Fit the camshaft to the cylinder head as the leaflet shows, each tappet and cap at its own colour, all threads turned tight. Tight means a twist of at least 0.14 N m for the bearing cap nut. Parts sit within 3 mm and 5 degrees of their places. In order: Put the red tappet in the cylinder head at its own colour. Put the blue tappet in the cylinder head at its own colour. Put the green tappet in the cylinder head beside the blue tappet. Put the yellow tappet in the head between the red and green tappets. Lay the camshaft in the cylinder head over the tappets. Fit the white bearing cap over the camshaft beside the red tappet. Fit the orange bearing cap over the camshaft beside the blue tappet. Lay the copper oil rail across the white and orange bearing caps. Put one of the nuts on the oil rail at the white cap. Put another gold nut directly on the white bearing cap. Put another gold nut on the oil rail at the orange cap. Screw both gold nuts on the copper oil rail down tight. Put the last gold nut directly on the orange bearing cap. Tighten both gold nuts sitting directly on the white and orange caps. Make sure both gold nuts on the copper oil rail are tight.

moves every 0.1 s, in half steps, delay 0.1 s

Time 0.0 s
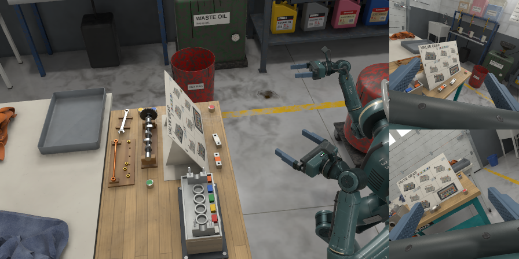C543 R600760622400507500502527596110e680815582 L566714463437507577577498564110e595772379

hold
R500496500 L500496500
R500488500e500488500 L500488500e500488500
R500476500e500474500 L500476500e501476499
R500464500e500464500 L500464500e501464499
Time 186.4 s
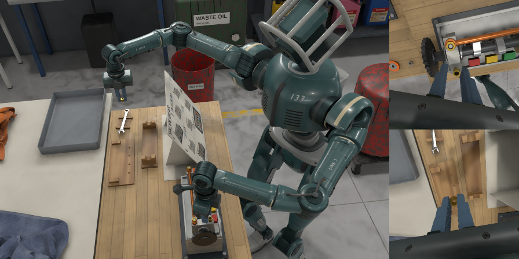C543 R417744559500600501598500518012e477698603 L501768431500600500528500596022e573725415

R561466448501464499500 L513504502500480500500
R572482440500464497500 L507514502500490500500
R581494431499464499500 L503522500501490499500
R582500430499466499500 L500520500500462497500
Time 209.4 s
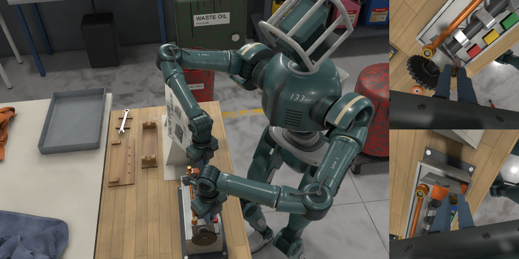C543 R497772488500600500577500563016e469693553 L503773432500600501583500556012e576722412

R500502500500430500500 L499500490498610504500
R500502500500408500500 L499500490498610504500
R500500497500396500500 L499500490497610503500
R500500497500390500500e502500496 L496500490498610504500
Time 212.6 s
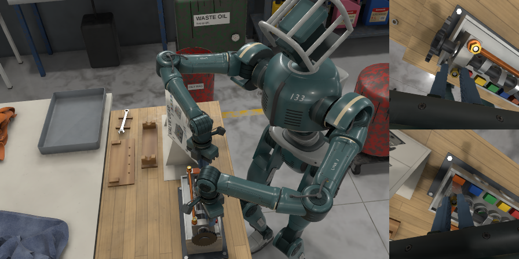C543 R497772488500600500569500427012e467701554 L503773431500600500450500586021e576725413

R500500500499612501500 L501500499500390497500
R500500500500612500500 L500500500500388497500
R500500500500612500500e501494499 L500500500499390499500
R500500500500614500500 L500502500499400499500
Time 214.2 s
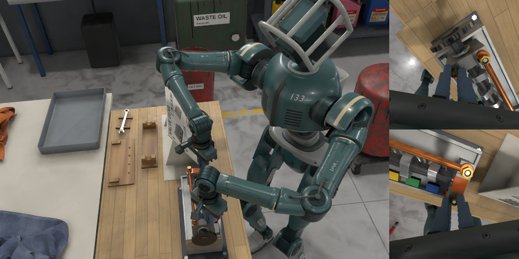C543 R497772488500600500456501590012e468696553 L503773431501600500438501578012e575725413

R501500501501612501500 L501500499501606504500
R501500501501612501500e503486497 L503500497500606503500
R501500501501610501500 L503500497500606503500
R501500501501602501500 L503500494500606503500
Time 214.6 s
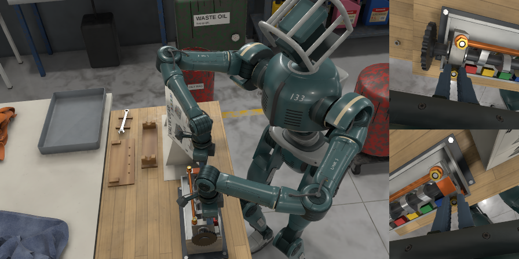C543 R497772488500600499527501596012e468695553 L503773432500600500502500600012e576724413

R500500500500586500500 L503500494500598503500
R501500499500552500500 L502500493499562501500
hold
L502500493499502499500
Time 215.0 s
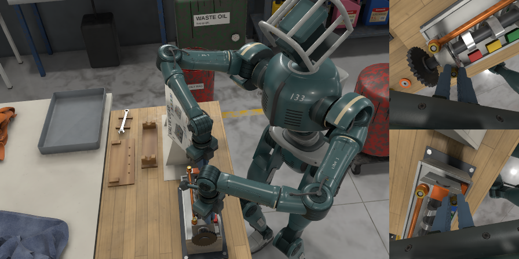C543 R497772488500600499577500564012e469694553 L503773432500600500563500578012e576723412

hold
R501500499500500500510 L502500493500506500500
R501500499500498500509 L502500493500542500500
R500500500500490500500 L502500493499582501500
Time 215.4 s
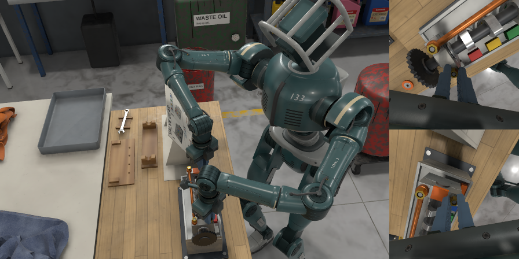C543 R497772488500600499578500563015e469694553 L503773432500600500566500575012e576723412

R500500500500462500500 L500500492499602501500
R500500500500434500500 L500500492497604503500
R499500499500412500500e502502496 L499500490497606503500
R499500499500398500500 L499498490497606503500
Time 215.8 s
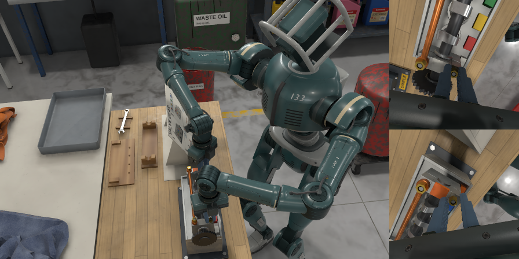C543 R497772488500600499559500581021e468695553 L504773432500600501599500517012e576721412

R499500499500394500500 L497498491497604503500
R499502499500396500500 L496498490498602504500
R500502497500394500500 L496498490498596504500
R499500499500396500500e500502500 L495498491498584504500
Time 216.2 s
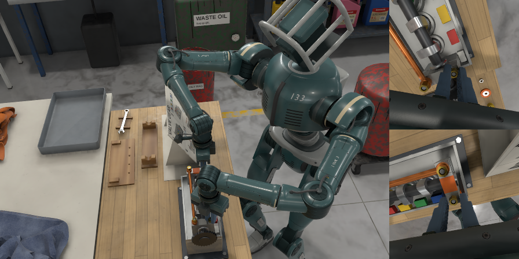C543 R497772488500600499486501599021e468696553 L504773432501600501581500442012e576720412

R499500499500394500500 L495498491498572504500
R500500500500394500500 L493498493498556504500
R500502500500394500500 L493498493497534503500
R499502499500394500500e502500496
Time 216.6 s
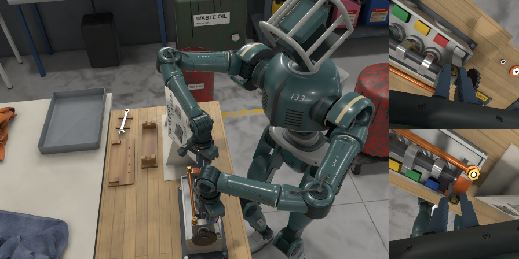C543 R497772488500600499420500560021e468697554 L504773432501600501542500409013e576719412

R499500499500394500500
R499500499500394500500
R500502500500394500500
R499502499500394500500 L494498494498502504500
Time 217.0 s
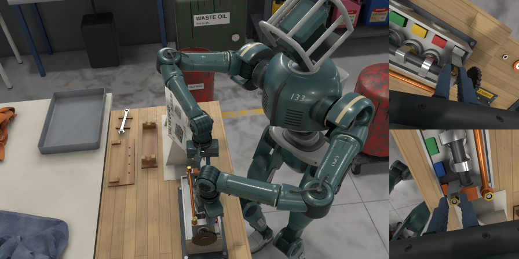C543 R497772488500600499401500486021e468698554 L504773432501600500537500407013e576719412

R499500499500394500500
R499500499501394499500e502498496
R500500500501396499500
R500500500500396500500
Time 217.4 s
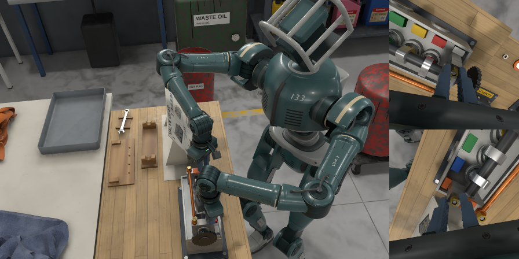C543 R497772488500600500440500420021e467699554 L504773432501600500536500407013e576719412

R499502499500404500500
R499502499500418500479
R500500500500450500500
R500500500500484500500
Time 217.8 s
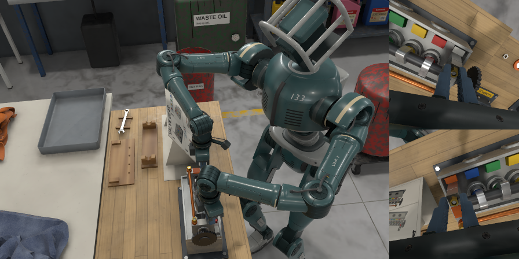C543 R497772488500600500511500401015e467701554 L504773432501600500536500407013e576719412

R499500499500530500500
R499500499500568500500e501490499
R499500499500592500500
R499500501500604500500
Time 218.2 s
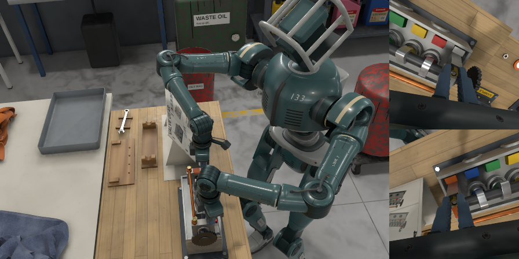C543 R497772488500600500490500401012e467700554 L504773432501600500536500407013e576719412

R499500501500610500500
R499500501500612500500e503490497
R499500501500612500500
R499500501500610500500
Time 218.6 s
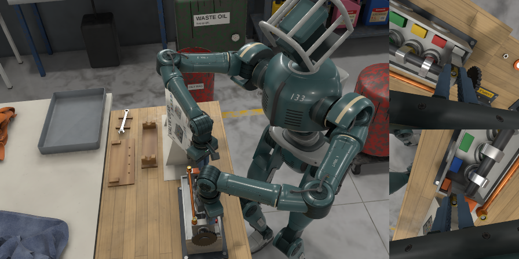C543 R497772487500600500416500446012e468698553 L504773432501600500536500407013e576719412

R500500503500612500500
R500500503500610500500
R500500503500610500500e503490497
R501500501500612500500
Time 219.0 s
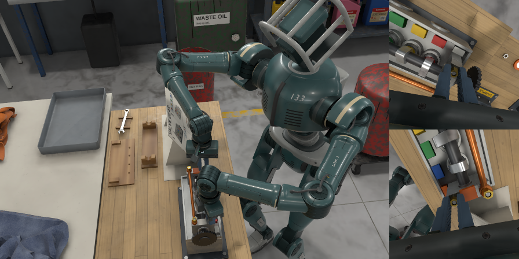C543 R497772487500600499401500516012e468698554 L504773432501600500536500407013e576719412

R501500501500612500500
R503500503501612499500
R503500503501612499500
R503500503500608500500e503490497
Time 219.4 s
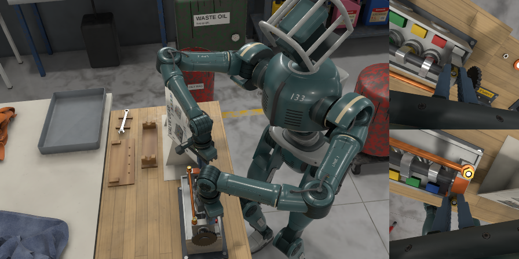C543 R496772487500600499454500589012e468697553 L504773432501600500536500407013e576719412

R503500500500598500500
R503500500501586499500
R503500500501572499500
R503500500500558500500
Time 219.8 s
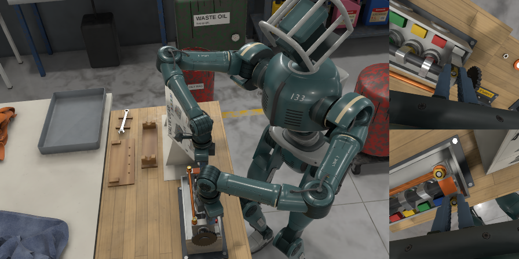C543 R497772488499600500514500599012e468696553 L504773432501600500536500407013e576719412

R503500500499536499500
hold
R500500500501506499500
hold
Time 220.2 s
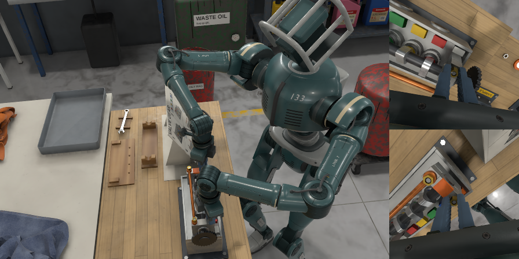C543 R497772488499600499539501592012e468696553 L504773432501600500536500407013e576719412

hold
R500500500500502500510
hold
hold
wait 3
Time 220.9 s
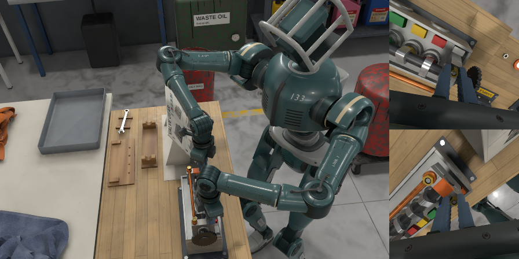C543 R497772488499600500540501592012e468696553 L504773432501600500536500407013e576719412

R500500500
hold
R499498499
R499480499
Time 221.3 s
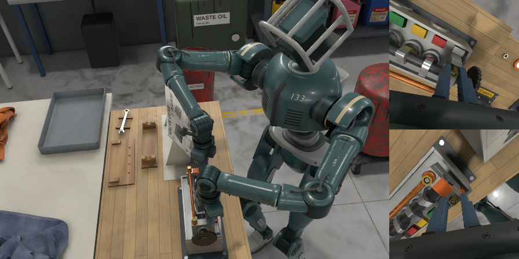C543 R497772488499600500540500592022e468696553 L504773432501600500536500407013e576719412

R499464499500498500500e504476507
R490470498500486500500
R483490497501474499500
R477498497501466499500
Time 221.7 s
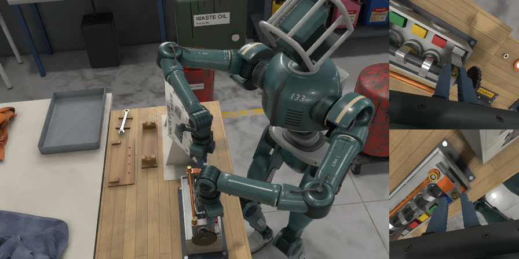C543 R496766488499600500534501594022e469692554 L504773432501600500536500407013e576719412

R477500497500464500500
R477498497500466500500
R477500497500466500500
R477500497500466500500
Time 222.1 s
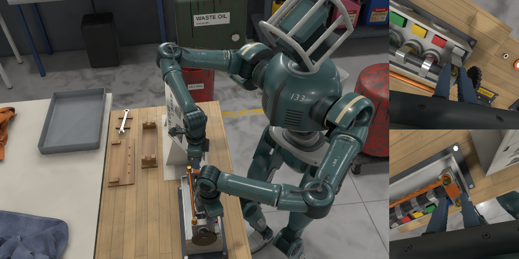C543 R490766487500600500505500600022e468694556 L504773432501600500536500407013e576719412

R477500497500466500500
R477498497500466500500
R479498495500468500500 L494498494500500503510
R482500495500474500500 L494498494500500503509
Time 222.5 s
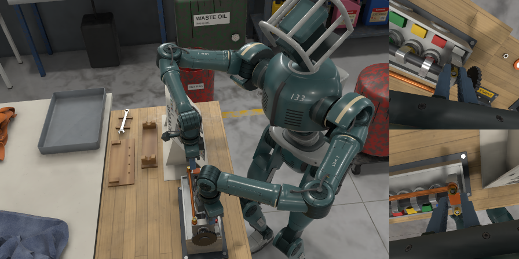C543 R486766486500600500480500598022e468695557 L504773432500600500536500407015e576719412

R487504498500480500500 L496496496
R494516500500488500500 L500478500500500500500
R497528500 L501460501500498500500
R500524500 L496470501500484500500
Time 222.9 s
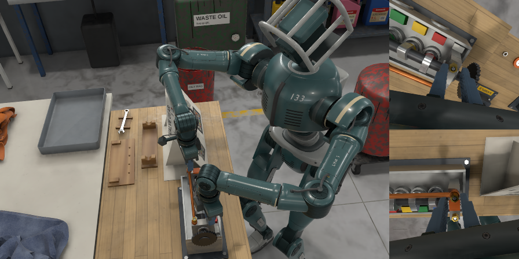C543 R484768486500600500470500595022e467696557 L503770431500600500536500407022e576718412

R500508500500502500477 L489490500500470500500
L484498498501466499500
R500500500500504500500 L484498498501464499500
R501500499500522500500e501492499 L486500497500462500500
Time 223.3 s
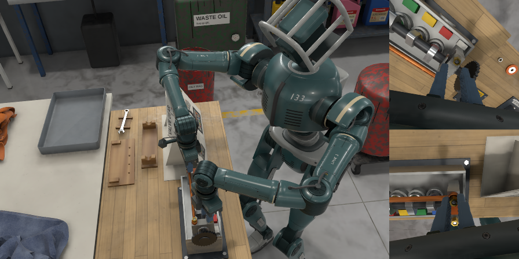C543 R484770486500600500471500596012e467698557 L501767431500600500554500416022e574716413

R501500499500546500500 L487500498500462500500
R501500499500564500500 L487500498500464500500
R501500499500570500500 L487498498499466499500
R501500499500550500500 L490498498500478500500
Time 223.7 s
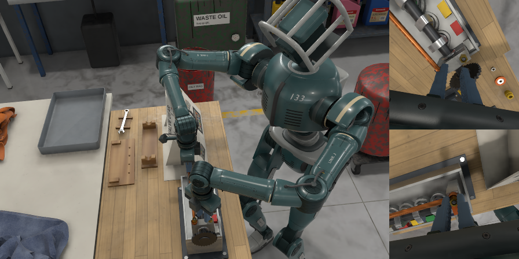C543 R484770486500600500504500600012e467697556 L498767431500600500575500434022e572716414

hold
R499500499 L501502499500500500500
hold
L500500500
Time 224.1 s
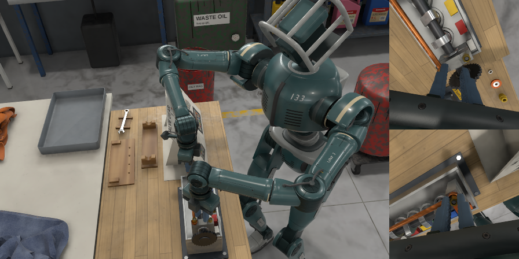C543 R484770486500600500519500598012e468697556 L497767431500600500580500439022e571716415

hold
R499500499500504500510
R499500499500504500509
hold
hold
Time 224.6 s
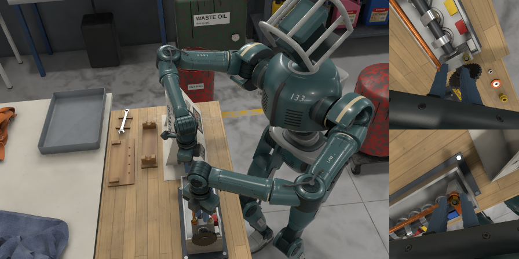C543 R484770486500600500520500598021e468697556 L497767430500600500579500439022e571716415

hold
hold
R501478501 L494500500500484500500
R503452503 L489500500500470500500
R514430515 L486498500500464500500
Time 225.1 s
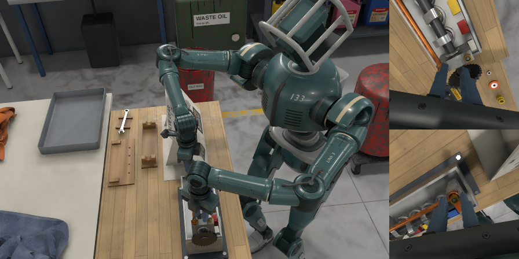C543 R484767486500600500521500598021e468696557 L496767430500600500584500446022e570716415

R528420529e509456530 L484498498501464499500
R536416535 L486498497501464499500
R536418535 L487500498500464500500
R529430530 L486500500500464500500
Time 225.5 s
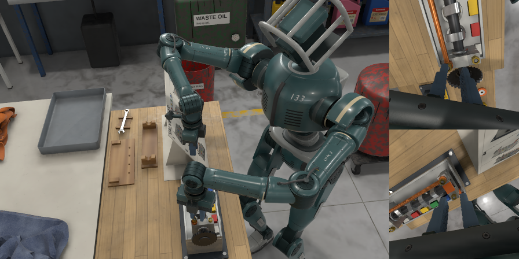C543 R490750492500600500521500598021e469688562 L493767430500600500595500470022e567716418

R522450523 L487500498500466500500
R512474513 L492498500500480500500
hold
L500500500
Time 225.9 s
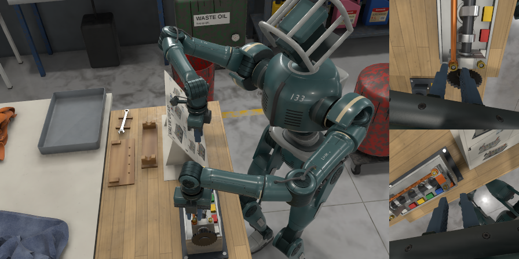C543 R494740496500600500521500598021e471683567 L491767430500600500599500489022e565716419

L501502499500500500500
R500500500 L499502499500498500500
L496500498500492500500
L494502500500486500500
L497516500
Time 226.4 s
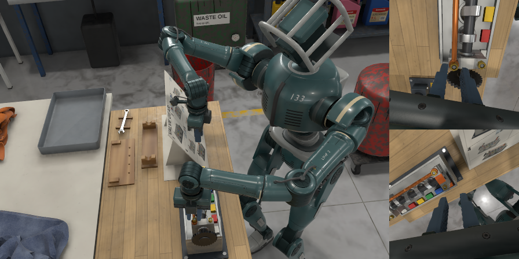C543 R494741496500600500521500598021e471683567 L491767430500600500600500492022e565716420

L500530500500496500500
L500524500
L499510499
hold
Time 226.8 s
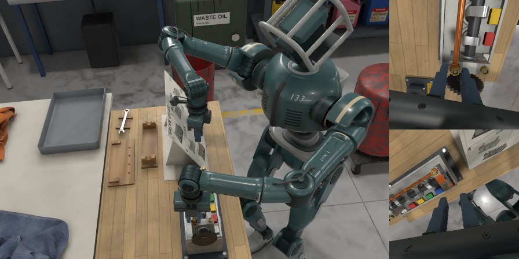C543 R494741496500600500521500598021e471683567 L490771430500600500600500497022e565718420

hold
L500500500500500500478
hold
hold
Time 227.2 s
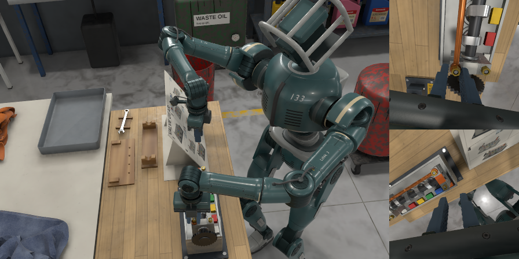C543 R494740496500600500521500598021e471683567 L491771430500600500600500497013e565718420

hold
L496500501500504500500
L496500501499524501500
L496500501500546503500
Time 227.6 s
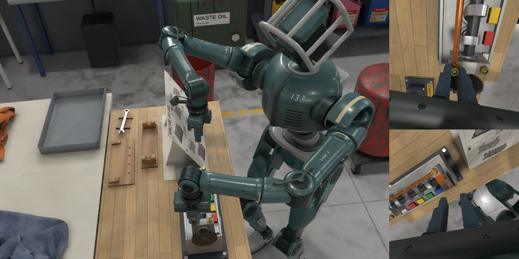C543 R494740496500600500521500598021e471683567 L491771430501600500600499494012e565718420

L496500501500566503500
L497500500500574503500
L497500500500550503500
hold
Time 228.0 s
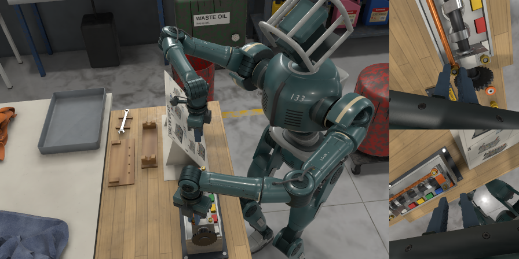C543 R494741496500600500521500598021e471683567 L490771430500600500587500451014e565718420

L499500501500506500500
hold
hold
L499498501500500500510
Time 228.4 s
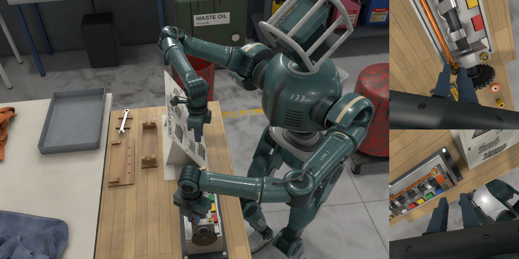C543 R494741496500600500521500598021e471683567 L490771430500600500586500450014e565718420

L499498501500492500507
R500500500 L500500500500466500500
L500500500500438500500
L500500500500416500500
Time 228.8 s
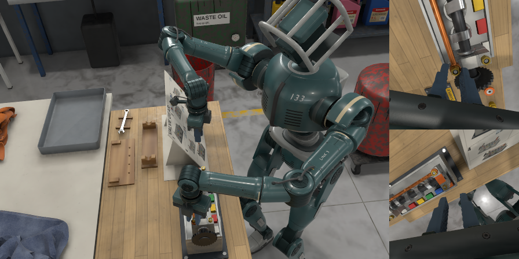C543 R494741496500600500521500598021e471683567 L490771430500600500596500472021e565718420

L500500500501406499500
L501502499501402499500
L501502499500400497500
L500500500500400497500
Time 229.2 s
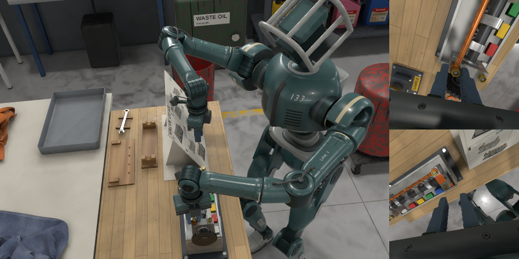C543 R494741496500600500521500598021e471683567 L490771430500600500594500534021e565718420

L500500500501402499500
L500500500500400500500
L499500499499400499500
L500500500501410499500e497512503
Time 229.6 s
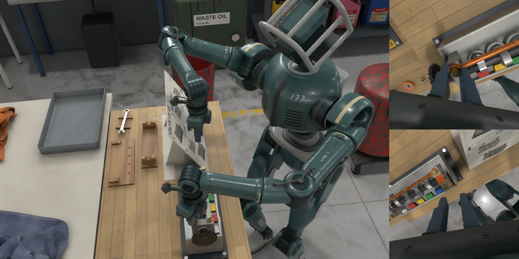C543 R494741496500600500521500598021e471683567 L490771430500600500547500588021e565719420

L500500500501422499479
L500500500500452500500
L500500500500480500500
hold
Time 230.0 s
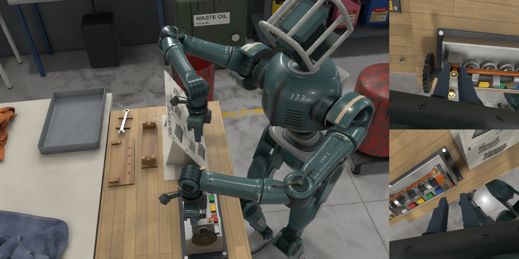C543 R494741496500600500521500598021e471683567 L490771430500600500502500600014e565721420

hold
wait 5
L499500496500500500510
L499500496500500500508
hold
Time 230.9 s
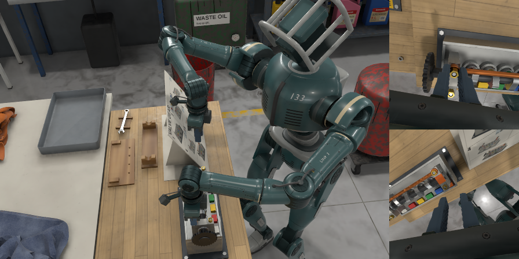C543 R494741496500600500521500598021e471683567 L490771430500600500501500600024e565720420

hold
L501488501
L501470501
L510448493
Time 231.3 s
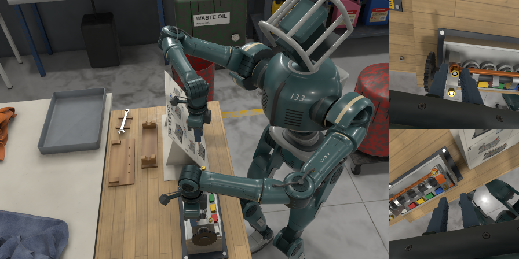C543 R494741496500600500521500598021e471683567 L490768430499600500501500600022e565719420

L527430482
L540418476
L545416474
L540422476500502500500
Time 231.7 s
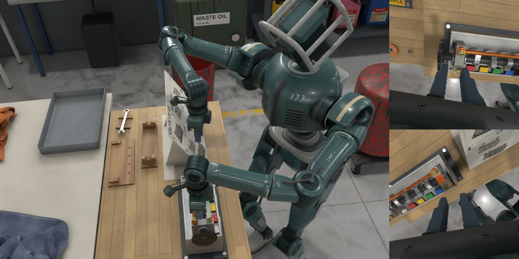C543 R494741496500600500521500598021e471683567 L498752425499600500500500600022e571712415

L532438481e526460484
L522458488e520464489
Le507478496
L501496499
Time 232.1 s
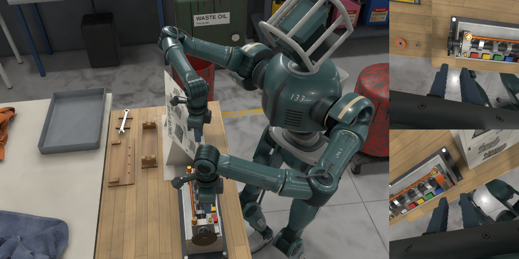C543 R494740496500600500521500598021e471683567 L502742422499600500501500600022e575706412

hold
hold
hold
hold
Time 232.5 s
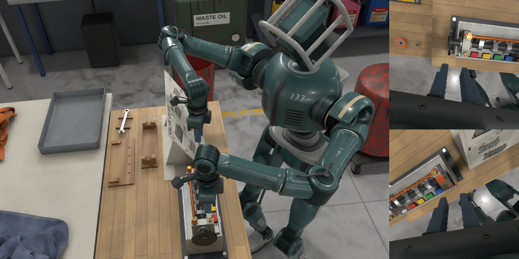C543 R494741496500600500521500598021e471683567 L502742422500600500501500600022e575705412

hold
hold
hold
hold
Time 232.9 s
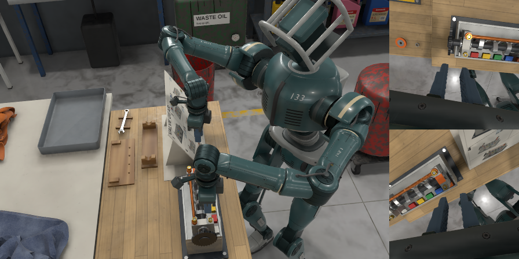C543 R494741496500600500521500598021e471683567 L502742422500600500501500600022e575705412

hold
hold
hold
hold
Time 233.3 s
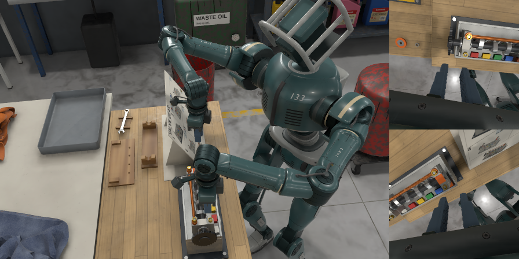C543 R494741496500600500521500598021e471683567 L502742422500600500501500600022e575705412

done
